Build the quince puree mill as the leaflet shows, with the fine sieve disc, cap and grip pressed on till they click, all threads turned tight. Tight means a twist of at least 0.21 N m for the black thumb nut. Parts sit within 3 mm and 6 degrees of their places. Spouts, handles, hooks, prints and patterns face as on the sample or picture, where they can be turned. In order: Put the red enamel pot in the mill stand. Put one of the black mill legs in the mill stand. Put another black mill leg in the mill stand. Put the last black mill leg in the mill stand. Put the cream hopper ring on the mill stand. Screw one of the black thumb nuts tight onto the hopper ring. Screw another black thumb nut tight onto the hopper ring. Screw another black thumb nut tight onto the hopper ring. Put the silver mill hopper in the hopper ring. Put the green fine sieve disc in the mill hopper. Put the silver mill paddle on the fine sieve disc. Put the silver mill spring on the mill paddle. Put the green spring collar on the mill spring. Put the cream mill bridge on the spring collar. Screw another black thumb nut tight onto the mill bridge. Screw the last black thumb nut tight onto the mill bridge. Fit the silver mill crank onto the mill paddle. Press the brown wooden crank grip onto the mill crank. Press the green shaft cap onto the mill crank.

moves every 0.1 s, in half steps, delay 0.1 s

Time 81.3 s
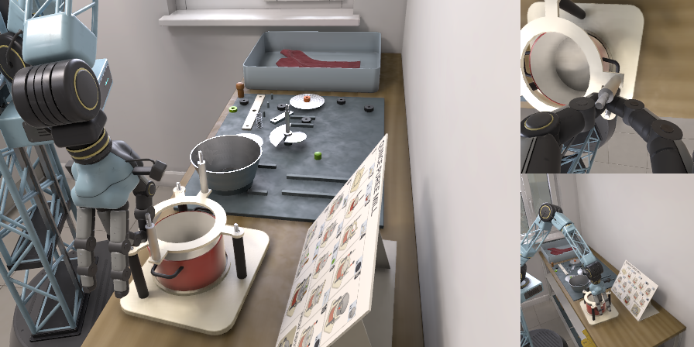C533 R440627409516598515472519406000t500487675i530621660m500508678r470620660e421491492

Rt500503500m500497499
Rt500514493i500498502m500477488r500496503
Rt500513493m500478488
Rt500501497i500499501m500494495r500498502
R500500500500502500500t500486500i500501499m500514500r500503498
Rt500481500i500502498m500523501r500504497
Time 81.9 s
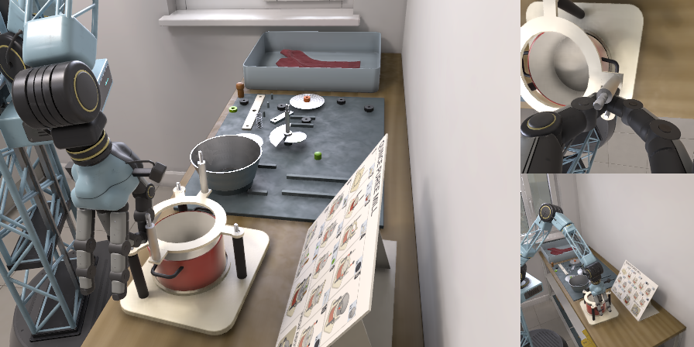C533 R439627409516598515472519406000t500488675i530623659m500506677r470621660e421491492

Rm500521502
Ri500502498
Ri500503497
Rm500501500
Rt500500501
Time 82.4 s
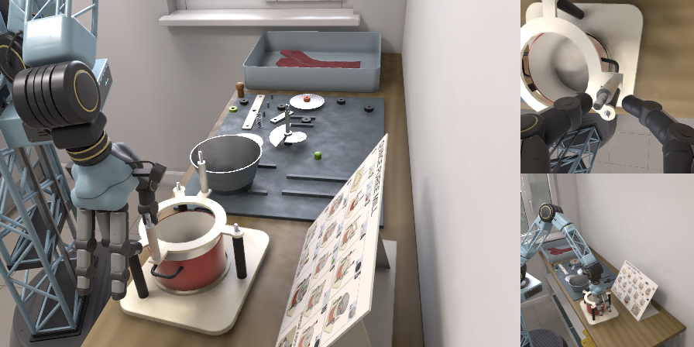C533 R439627409516598515471519406035t500470675i530622659m500528678r470625657e421491492

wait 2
R504502499497500505500
R509504498491500511500
R517506498485500516500
R520506499482502519500
R517506498485502519500
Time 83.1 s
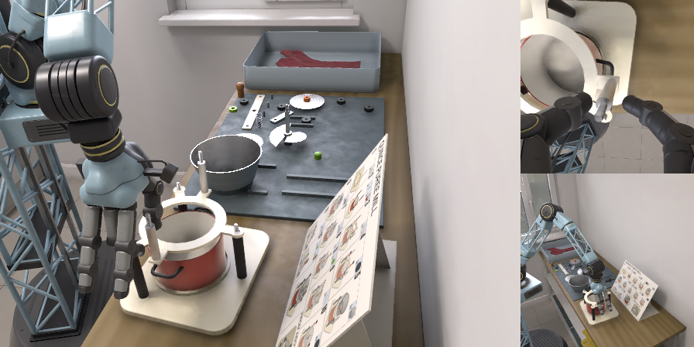C533 R441628408508599508469510405035t500470676i530622659m500528678r470625657e425492496

R514506498488502513500t500503500i500503498m500497500
Rt500506500m500494500
R502500499497500503500
Rt500506500m500494500
R500500500t500506500m500494500
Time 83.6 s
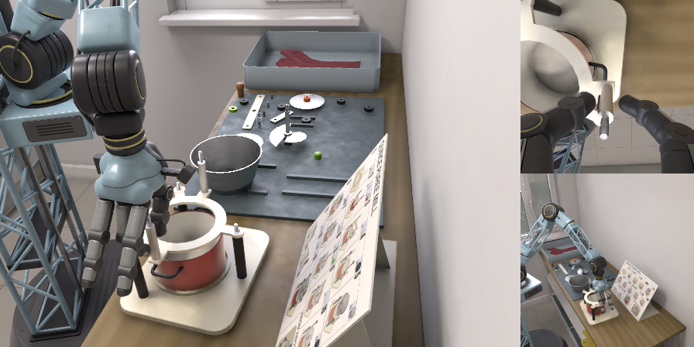C533 R443629407500600500468500405025t500475676i530624657m500523678r470625657e431494502

Rt500506500m500494500
Rt500506500m500494500
Rt500501500m500494500
Rt500502499m500498499
Rt500508497i500497503m500488495r500498502
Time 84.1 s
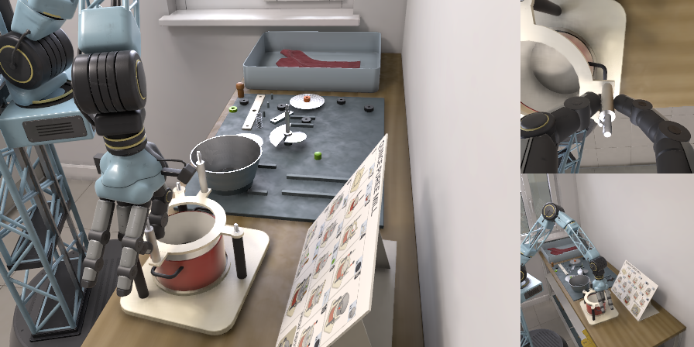C533 R443629407500600500468500405013t500480677i530625657m500517679r470625657e431494502

Rt500516493i500493506m500478489r500494505
Rt500520491i500493506m500471485r500491508
Ri500492506m500472486r500491507
Ri500492506r500492506
Ri500492506r500492506
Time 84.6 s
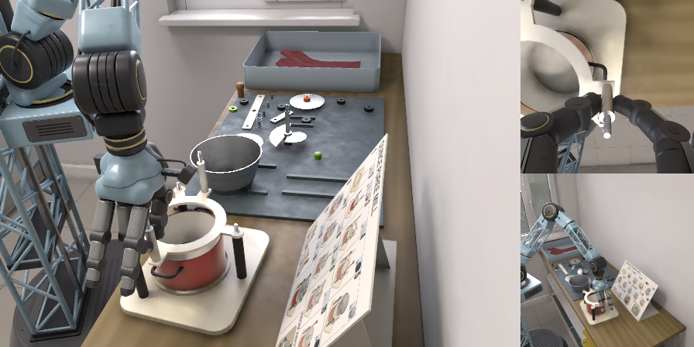C533 R443629407500600500468500405010t500482675i530616664m500515678r470616664e431494502

Ri500492505r500492505
R497500500i500492505r500492505
R496500501i500492505
R496504501i500492505r500493504
R497506500i500492505r500493504
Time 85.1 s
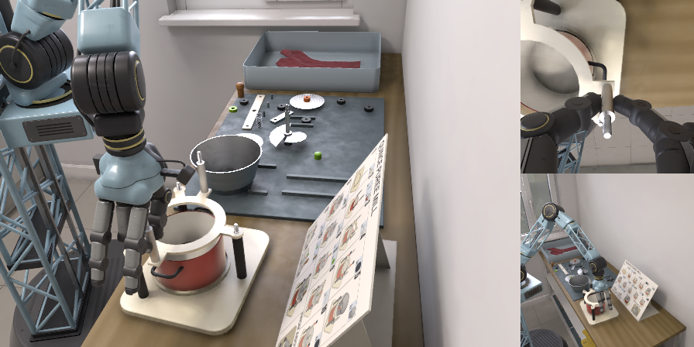C533 R443629407500600500468500405010t500482675i530605671m500515678r470606671e431494502

R497508500
R498510501
R500500500
Ri500500499r500498500
hold
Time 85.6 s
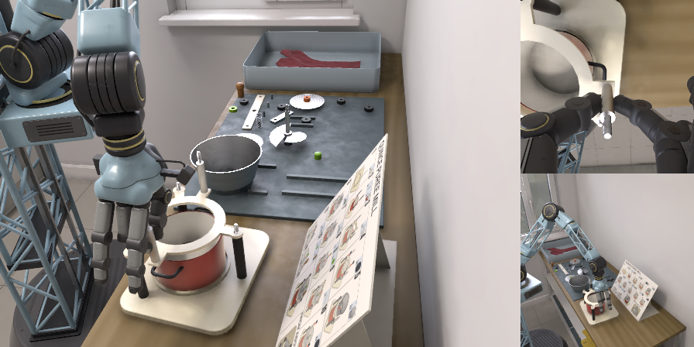C533 R443629407500600500468500405009t500483675i530598676m500515677r470599675e431494502

R498500501
Ri500497501r500497501
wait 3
R500500503
hold
hold
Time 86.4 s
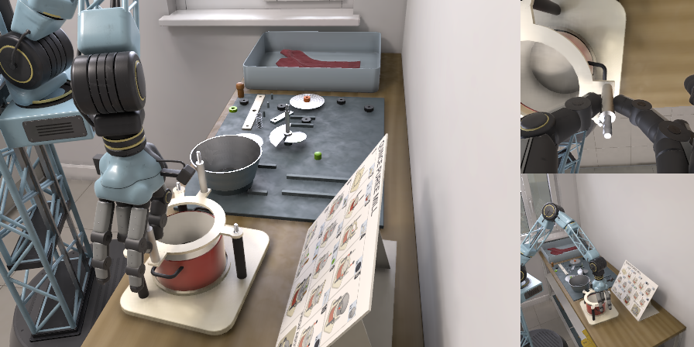C533 R443629407500600500468500405009t500483675i530595676m500515677r470595676e431494502

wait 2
Rt500513495m500480491
Rt500504499m500494498
Rt500499500m500500501
Rm500501500
Rt500499500
Rm500500499
Rt500497499m500502499
Rt500492500i500511494m500507500r500511494
Rt500487500i500517491m500512500r500520489
R500500500t500486500i500517491m500513500r500518490
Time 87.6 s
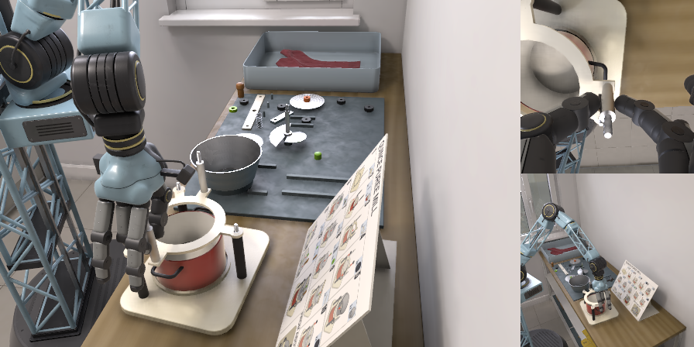C533 R443629408500600500468500405018t500479675i530596675m500520678r470596675e430494502

Rt500490500i500516489m500509500r500515490
Rt500495500i500514489r500512491
R500498500i500511491r500510492
R500490500r500507494
R500476500i500503497
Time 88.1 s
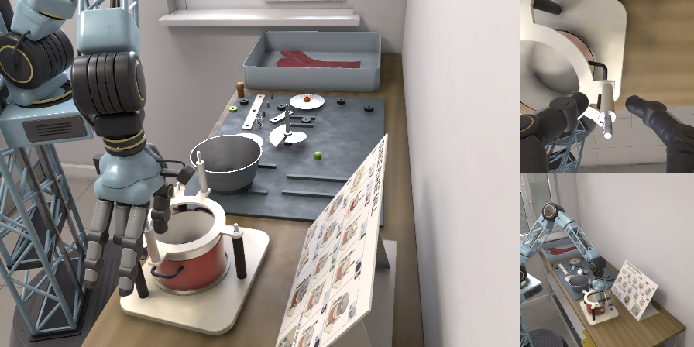C533 R443629408500600500468500405043t500466675i530621660m500532678r470621660e430494502

R500454500i500502499
R501434502r500501499
R505424506t500503500i500499501m500495499r500499501
R512428516t500501500i500499500m500499500r500501500
R528450539t500504500i500498502m500494499r500499502
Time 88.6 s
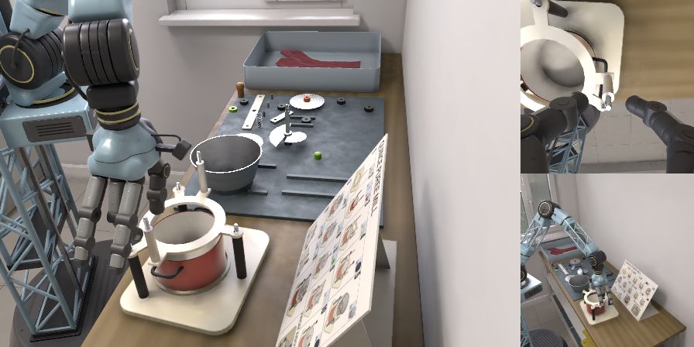C533 R443616408500600500468500405042t500466675i530625657m500532678r470624657e425489507

R542476561t500499501i500502499m500502501r500501500
R557498581
R562506589e504492560
R566512594501498502500t500499500
R566516594
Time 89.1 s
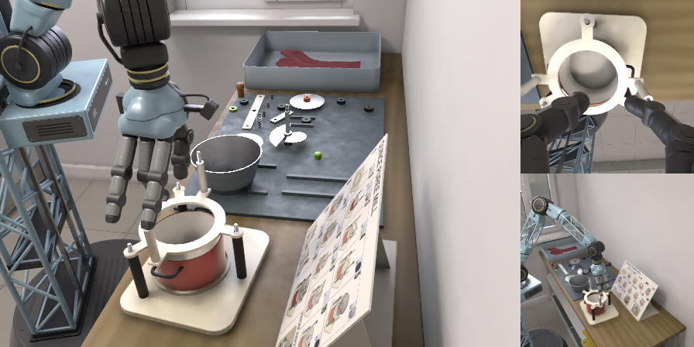C533 R455610424500600500468500405041t500467676i530623658m500531678r470624657e422484520

R564520592500498500500i500502498
R563522591
R564524592502498499500
R564526592
R564526592502498499500
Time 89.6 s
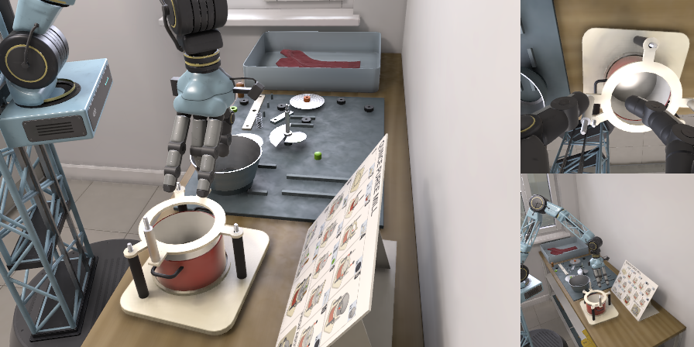C533 R471615448500600499469499405042t500466676i530623659m500532678r470625657e424484534

R563526594
R564524592500498500500
R564526592e519518550
R564526592e521522551
R563526591502498499500e519522547
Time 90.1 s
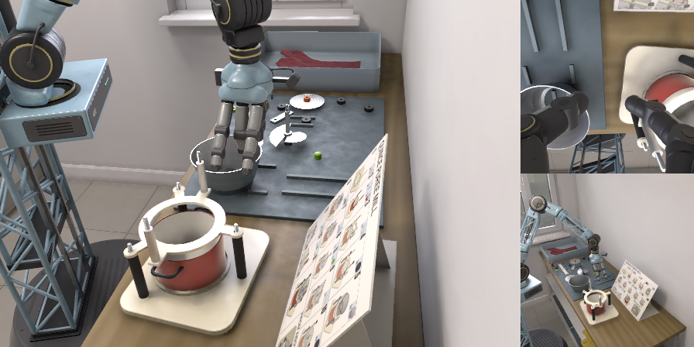C533 R488622472499600499470499404042t500466676i530623659m500532678r470625657e428488546

R565524590
R564524592
R564526592
R563526591502498499500
R563526591
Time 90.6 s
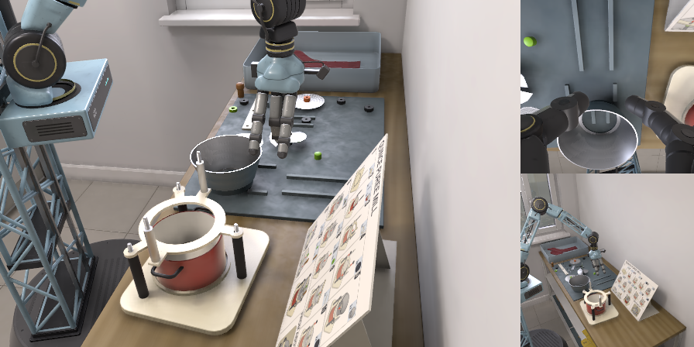C533 R505629496499600500471499404042t500466676i530623659m500532678r470625657e433494558

R564526592
R564526592500498500500
R564526592
R563526591e522542547
R563526591500498497500e522542547
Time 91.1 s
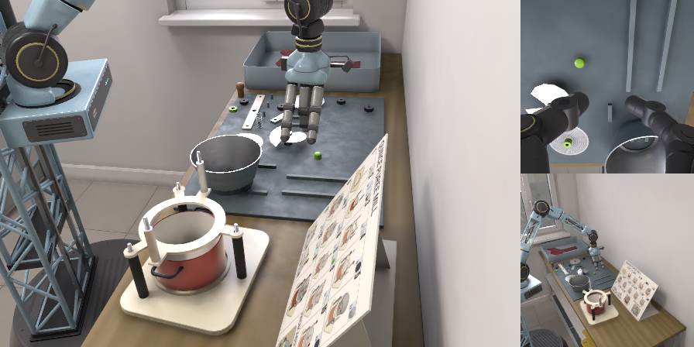C533 R521636520499600500473499404042t500466676i530623659m500532678r470625657e439503570

R563526591e523544541
R563524591502498499500e521544537
R563526591
R564526592502498499500
R564526592
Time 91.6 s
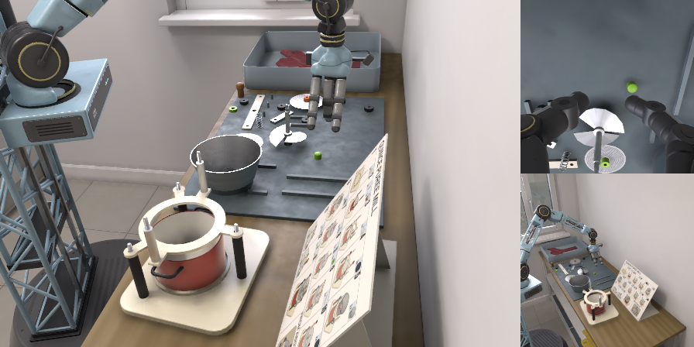C533 R538642544499600500474499403042t500466676i530623659m500532678r470625657e445516581

R565524590
R565526590502498499500
R563526591
R563526591
R563526591
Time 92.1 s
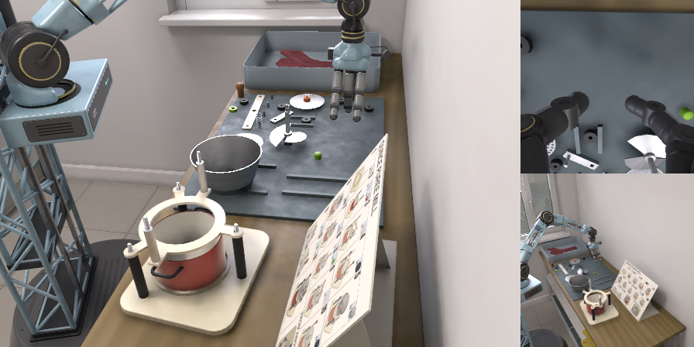C533 R555649568499600500475499403042t500466676i530623659m500532678r470625657e452531588

R563526588500498497500e529576518
R561526585e530580513
R551524575502498499500e530574503
R541522557
R526522533
